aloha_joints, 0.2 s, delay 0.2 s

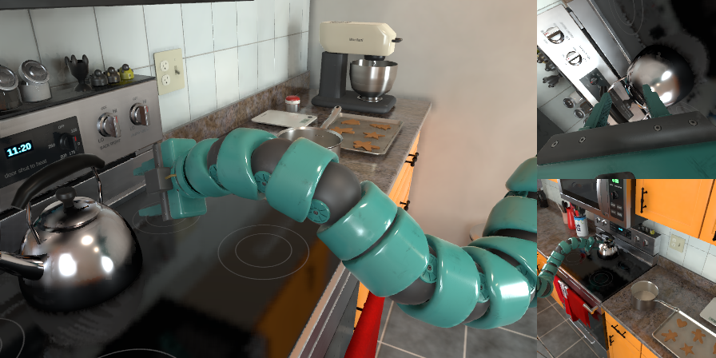R joints 32 12 -26 24 -71 -23 -60, 724 -485 168, 53 -71 -47, -1 54 -84, 55. Torso joints 726. Camera 712 107 459, -28 -86 -43, -95 31 0
[0.551, 0.207, -0.460, 0.426, -1.235, -0.400, -1.044, 0.50, 0.726]

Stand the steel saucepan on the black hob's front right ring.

[0.433, 0.173, -0.356, 0.438, -1.348, -0.302, -0.889, 0.50, 0.726]
